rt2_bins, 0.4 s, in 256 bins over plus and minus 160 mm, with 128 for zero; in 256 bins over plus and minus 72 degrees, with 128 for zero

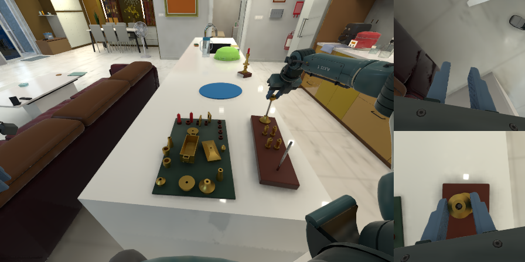R 591 -601 173, 46 -17 -87, -34 -94 0, 31. L 530 361 121, 0 1 -100, -97 -25 0, 27. Base. Head -22 38. Camera 110 -32 486, 73 -29 -62, -37 -93 0

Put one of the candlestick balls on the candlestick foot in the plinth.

0 128 128 106 128 128 128 255 128 128 128 128 128 128 193 128 128 128 128 128
